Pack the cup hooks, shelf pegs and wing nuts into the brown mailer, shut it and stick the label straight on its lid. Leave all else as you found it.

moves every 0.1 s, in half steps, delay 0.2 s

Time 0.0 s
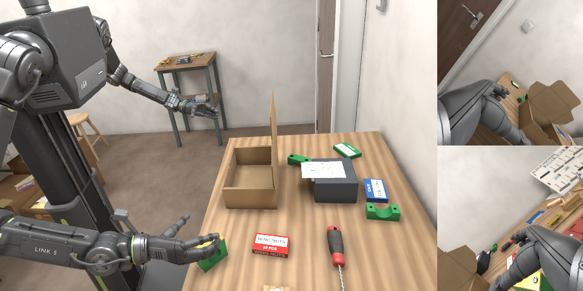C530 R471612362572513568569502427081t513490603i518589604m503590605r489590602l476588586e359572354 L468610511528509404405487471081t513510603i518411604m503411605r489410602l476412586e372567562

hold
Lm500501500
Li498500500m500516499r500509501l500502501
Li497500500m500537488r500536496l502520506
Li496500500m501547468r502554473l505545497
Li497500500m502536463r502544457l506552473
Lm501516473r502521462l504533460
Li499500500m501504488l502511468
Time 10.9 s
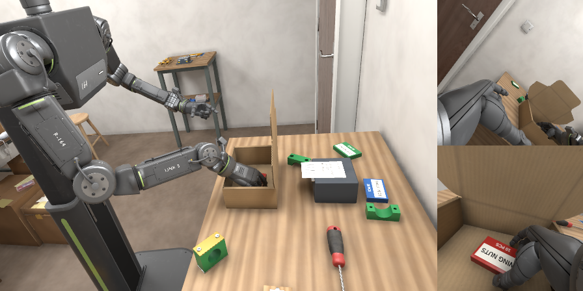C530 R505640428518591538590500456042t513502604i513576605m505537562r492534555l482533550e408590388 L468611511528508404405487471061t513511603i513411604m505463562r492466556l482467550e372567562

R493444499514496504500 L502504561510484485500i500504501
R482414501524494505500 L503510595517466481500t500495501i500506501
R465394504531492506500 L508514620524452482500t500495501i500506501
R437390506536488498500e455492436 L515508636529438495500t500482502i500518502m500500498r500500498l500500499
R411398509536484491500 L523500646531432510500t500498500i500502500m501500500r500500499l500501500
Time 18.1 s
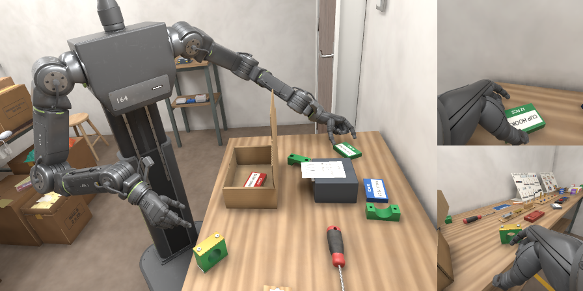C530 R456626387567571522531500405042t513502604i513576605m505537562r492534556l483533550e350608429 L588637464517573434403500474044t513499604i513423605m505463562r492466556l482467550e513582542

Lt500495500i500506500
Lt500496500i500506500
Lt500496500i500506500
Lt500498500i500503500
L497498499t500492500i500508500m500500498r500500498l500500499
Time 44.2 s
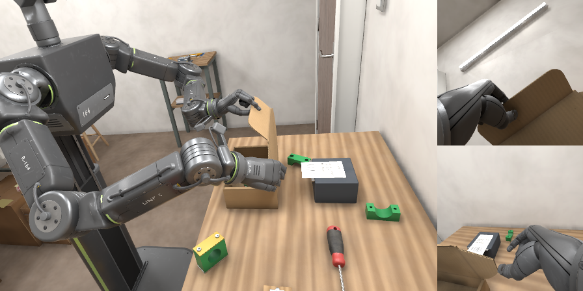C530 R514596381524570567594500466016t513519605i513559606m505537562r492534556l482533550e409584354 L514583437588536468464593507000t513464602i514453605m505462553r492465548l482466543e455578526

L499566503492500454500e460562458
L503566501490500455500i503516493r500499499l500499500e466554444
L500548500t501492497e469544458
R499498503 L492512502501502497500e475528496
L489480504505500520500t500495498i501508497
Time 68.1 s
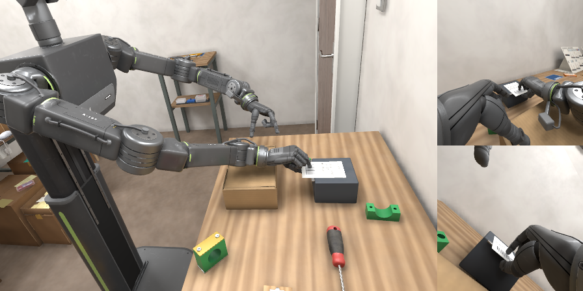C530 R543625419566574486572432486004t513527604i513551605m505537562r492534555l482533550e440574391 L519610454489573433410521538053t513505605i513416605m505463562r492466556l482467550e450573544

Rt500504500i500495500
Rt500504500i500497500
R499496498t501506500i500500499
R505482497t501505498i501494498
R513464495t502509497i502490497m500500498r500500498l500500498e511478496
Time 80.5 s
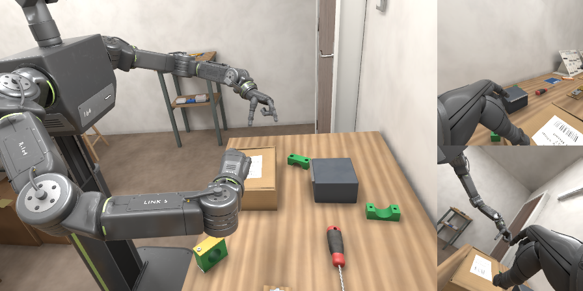C530 R493597391510569572526429565041t513503605i513575605m505536562r492534555l482533550e413572347 L519600455488573433410521539052t512505605i513416605m505463562r492466556l482467550e451568547

hold
hold
hold
hold
hold
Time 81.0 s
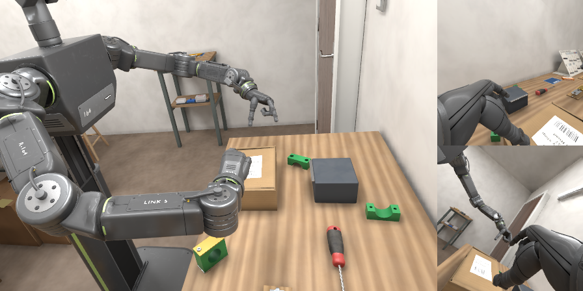C530 R493597391510569572526429565041t513503605i513575605m505536562r492534555l482533550e413572347 L519600455488573433410521539052t512505605i513416605m505463562r492466556l482467550e451568547

hold
hold
hold
hold
hold
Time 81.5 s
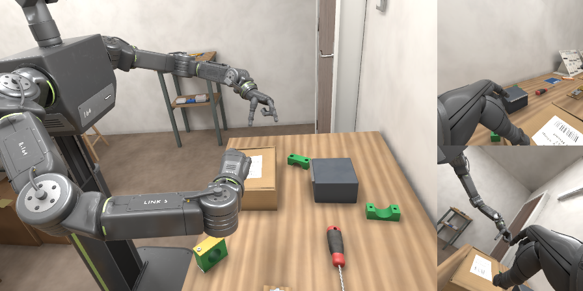C530 R493597391510569572526429565041t513503605i513575605m505536562r492534555l482533550e413572347 L520600455488573433410521539052t512505605i513416605m505463562r492466556l482467550e451568547

done
